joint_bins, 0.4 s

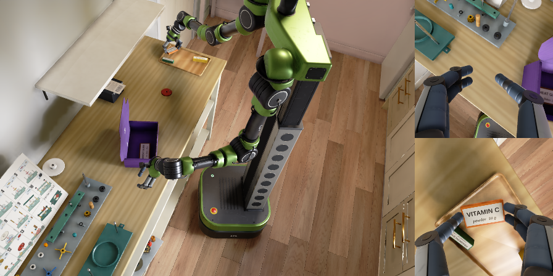R joints 58 36 41 42 -76 75, 464 -700 902, 7 -11 -99, -83 -56 0, 71, tips 0 -45 145, 12 42 146, -12 44 147. L joints 24 0 104 48 -83 66, 569 327 1003, 58 10 -81, 18 -98 0, 39, tips 0 29 145, 12 -28 146, -12 -28 146. Torso joints 771. Base. Camera 420 1127 2434, -9 -59 -80, -100 3 9

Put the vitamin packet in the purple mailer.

116 89 200 134 106 142 113 128 129 128 128 127 128 128 127 128 128 128 128 128 128 128 79 128 128 128 128 128 128 128 128 128 128 128 128 128
